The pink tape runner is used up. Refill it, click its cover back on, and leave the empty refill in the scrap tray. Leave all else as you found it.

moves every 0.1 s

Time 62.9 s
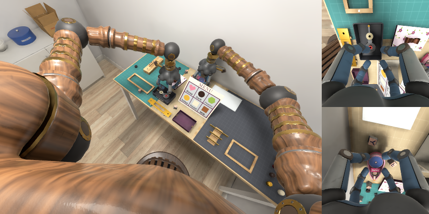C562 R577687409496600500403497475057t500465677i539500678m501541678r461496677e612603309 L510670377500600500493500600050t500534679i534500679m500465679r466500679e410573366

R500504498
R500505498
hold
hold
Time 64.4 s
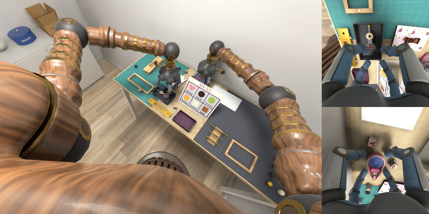C562 R577689409496600501403497475082t500451678i550500678m500552679r449499679e611604309 L510670377500600500493500600050t500534679i534500679m500465679r466500679e410573366

R500498499t500497501
R500490499
R500481498i501500500r500501500
R498471496
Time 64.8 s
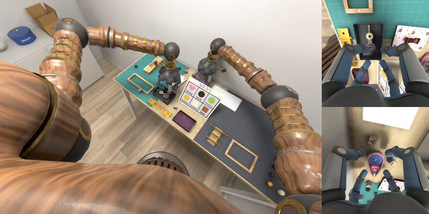C562 R577686408496600501403497475084t500449679i551500679m500552679r448499679e613603309 L510671377500600500493500600050t500534679i534500679m500465679r466500679e410573366

R496465494
R499461495e506484504
R501463497e504481506
R503470502
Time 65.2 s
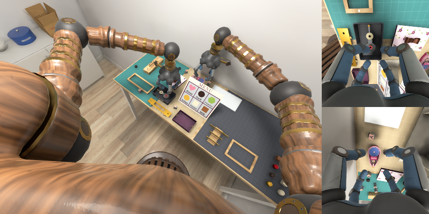C562 R576668407497600501403497475084t500449679i551500679m500552679r448500679e617596309 L510670377500600500493500600050t500534679i534500679m500465679r466500679e410573366

R503480504
R502489502
hold
hold
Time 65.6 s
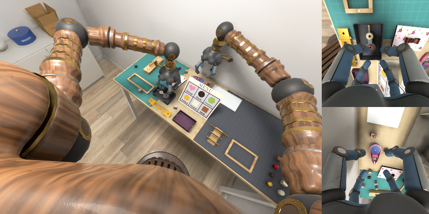C562 R577664408496600501403497475084t500449679i551500679m500552679r448500679e617593310 L510671377500600500493500600050t500534679i534500679m500465679r466500679e410573366

hold
hold
hold
hold
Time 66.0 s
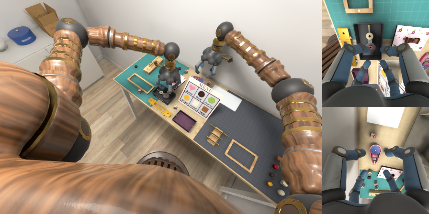C562 R577664408496600501403497475084t500449679i551500679m500552679r448500679e617593310 L510671377500600500493500600050t500534679i534500679m500465679r466500679e410573366

hold
R500499499
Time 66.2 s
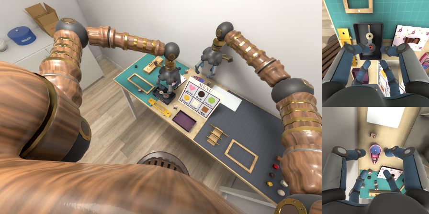C562 R577664408496600501403497475084t500449679i551500679m500552679r448500679e617594310 L510671377500600500493500600050t500534679i534500679m500465679r466500679e410573366

done
